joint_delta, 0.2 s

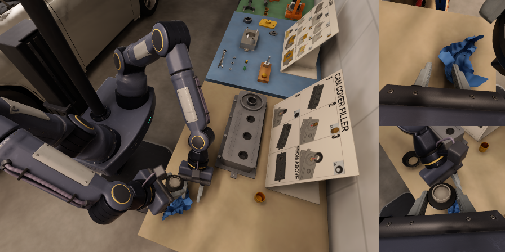R joints 24 7 4 118 32 44 78, 421 -232 147, 37 55 -75, 83 -55 1, 55. L joints -35 62 -1 81 31 28 101, 473 -220 29, 4 -60 -80, -100 -6 0, 42. Torso joints 501. Base. Camera 524 -397 739, -17 53 -83, 95 31 0

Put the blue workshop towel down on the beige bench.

R500500500500500500500490 L500500500500500500500503 B500500500
